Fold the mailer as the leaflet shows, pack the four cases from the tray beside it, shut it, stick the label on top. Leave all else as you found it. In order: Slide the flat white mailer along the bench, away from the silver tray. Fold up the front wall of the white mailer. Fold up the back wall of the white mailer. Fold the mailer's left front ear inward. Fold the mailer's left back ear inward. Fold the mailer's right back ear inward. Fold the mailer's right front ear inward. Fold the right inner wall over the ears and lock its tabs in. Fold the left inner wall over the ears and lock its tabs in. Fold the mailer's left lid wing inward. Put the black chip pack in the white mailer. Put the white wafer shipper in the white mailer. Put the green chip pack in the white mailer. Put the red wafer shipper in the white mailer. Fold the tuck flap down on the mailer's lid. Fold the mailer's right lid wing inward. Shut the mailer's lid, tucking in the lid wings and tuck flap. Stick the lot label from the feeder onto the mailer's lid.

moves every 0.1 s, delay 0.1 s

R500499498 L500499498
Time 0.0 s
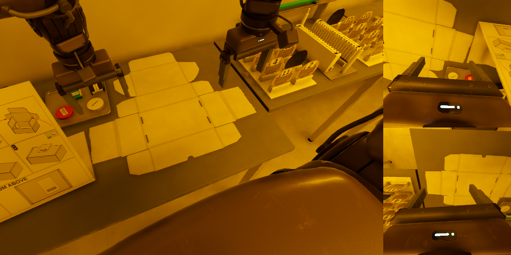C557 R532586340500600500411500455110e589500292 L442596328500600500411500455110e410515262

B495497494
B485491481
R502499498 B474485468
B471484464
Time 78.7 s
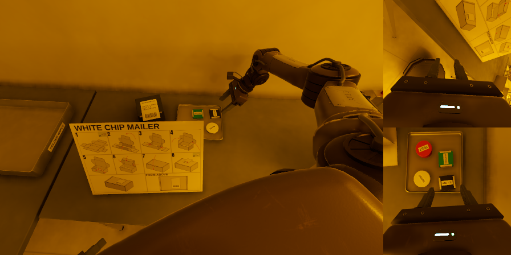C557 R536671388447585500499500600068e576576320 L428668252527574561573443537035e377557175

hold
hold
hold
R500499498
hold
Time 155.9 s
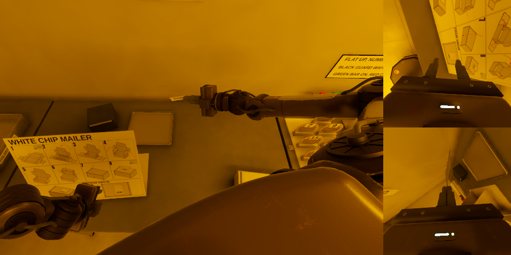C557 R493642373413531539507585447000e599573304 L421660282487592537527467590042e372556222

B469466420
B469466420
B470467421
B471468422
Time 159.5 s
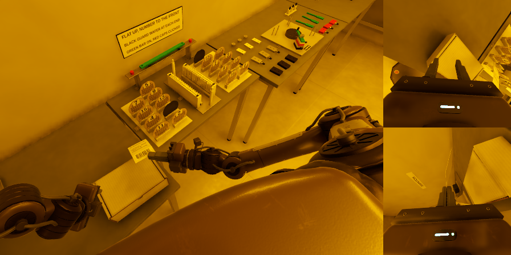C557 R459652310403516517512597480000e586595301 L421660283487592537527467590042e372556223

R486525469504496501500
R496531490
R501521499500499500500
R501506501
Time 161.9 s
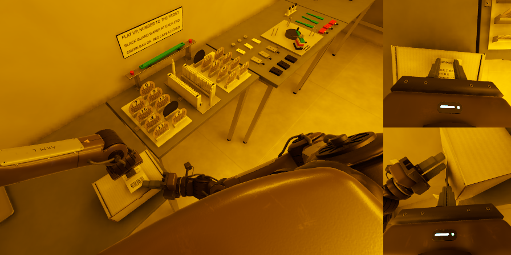C557 R454673299402515512513598484000e575608295 L437678316479594528580500560032e401566266

hold
hold
hold
R501500500
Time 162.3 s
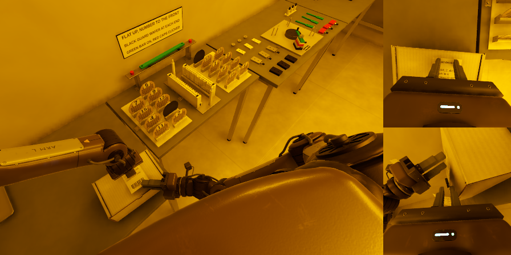C557 R454673299402515512513598484014e575608295 L436678317479594528580500560032e401566266

R508499499
R517496499500500500508
R529491501
R538484503500500500525e528477507 L499506498
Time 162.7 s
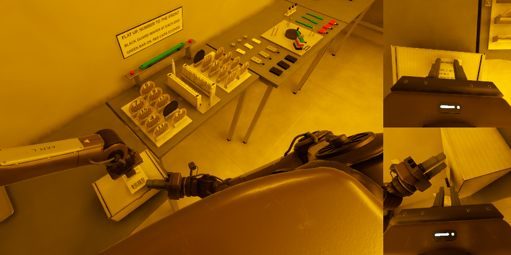C557 R462671299402515512513598484014e581605295 L437678317479594528580500560032e401566266

R545476508 L499497498
R547471512500500500531 L500488497
R542473510 L505485492
R532479505 L511490484
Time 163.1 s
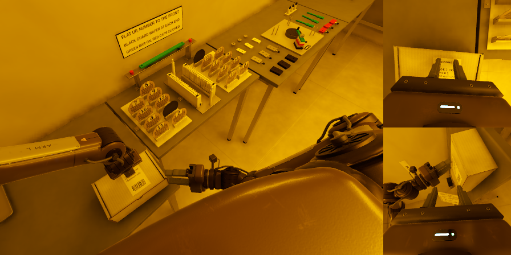C557 R482660302402516512514598484050e596588296 L438674314480594527580500560031e400563264

R517488502 L513499480
R505496500500500501500 L512507482
L506515489e507509503
L501518496e507508503
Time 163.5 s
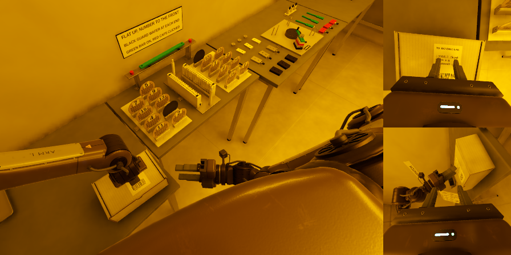C557 R486657303402515512513598484050e599584297 L442677308479594527580500560031e401566265

L500511500
L500506499
L500497499
L501488497
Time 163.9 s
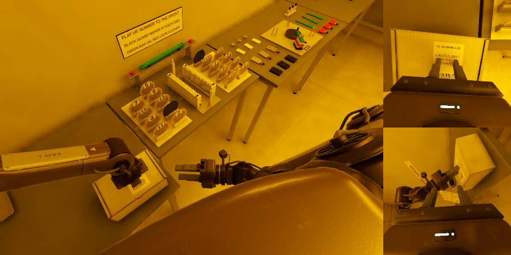C557 R486657303402514512512598484050e599585297 L442678308479594527580500560031e402566266

L505485492
L511490485
L514499481
L512507482
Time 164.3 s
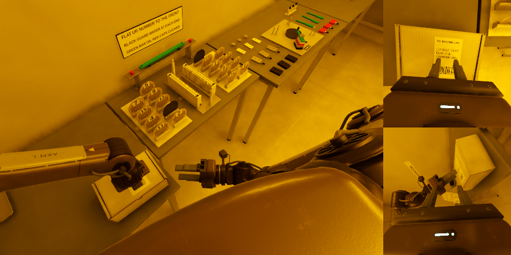C557 R486657303402515512512598484050e599584296 L446674303480594527580500560031e402566265

L507515489
L502519496
L499512500
L499508498
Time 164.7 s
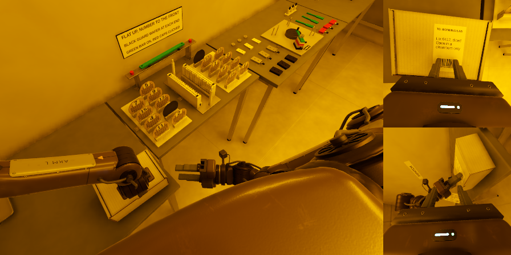C557 R486657303402514512512598484050e599585297 L448679301479594528580500560031e403569266

hold
hold
hold
R499499499
L499505498
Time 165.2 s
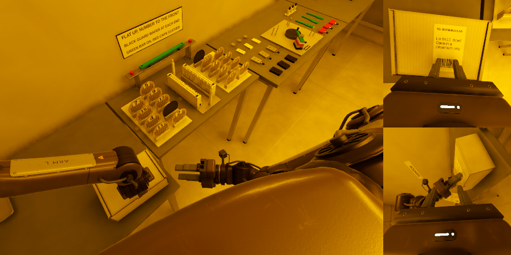C557 R486657304402514512512598484050e599585297 L448679301479594528580500560031e403569266

L498492497
L494477495500500500515e490483498
L479469486e475474488
L462472472500500500530e461473472
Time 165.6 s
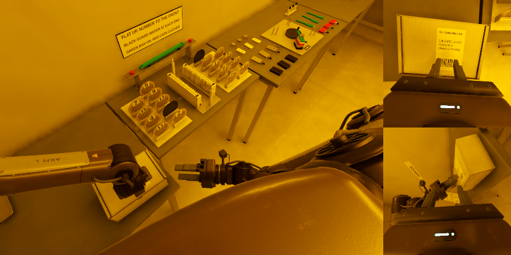C557 R486657303402514512512598484050e599584296 L444671298479594528580500560031e398563263

L451478465e457474459
L449481465500500500539
L457485470e464486447
L468489478e472501447
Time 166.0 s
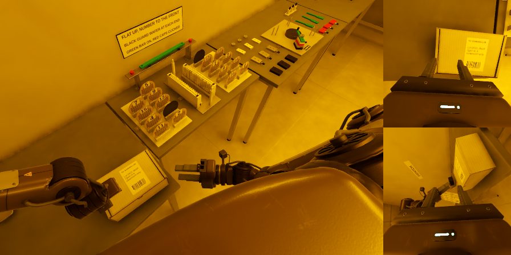C557 R486657303402515512513598484050e600584297 L423662285480594528580500560066e380553243

L483494488
hold
hold
hold
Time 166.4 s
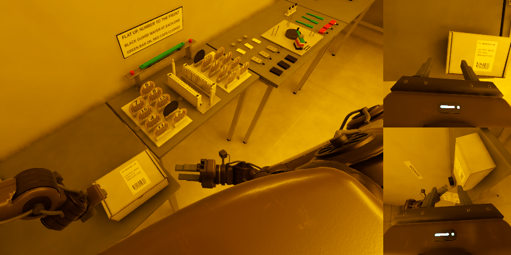C557 R486657303402515512513598484050e599584297 L419661282480594528580500560070e375554234

L500500499
hold
hold
L500500498
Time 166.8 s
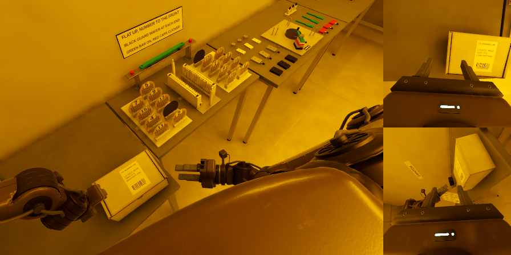C557 R486657303402515512513598484050e599584297 L419661282479594527580500560070e375554234

hold
hold
hold
hold
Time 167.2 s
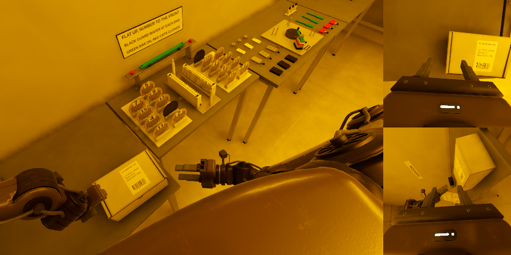C557 R486657303402515512513598484050e599584296 L419661282479594527580500560070e375554234

hold
hold
hold
hold
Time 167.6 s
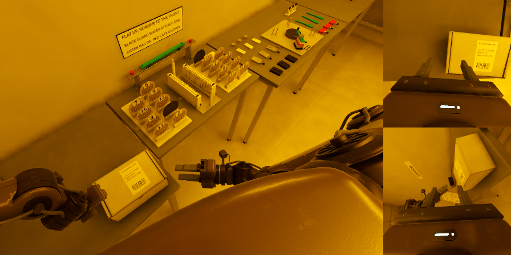C557 R486657303402515512513598484050e599584297 L419661282479594527580500560070e375554234

done
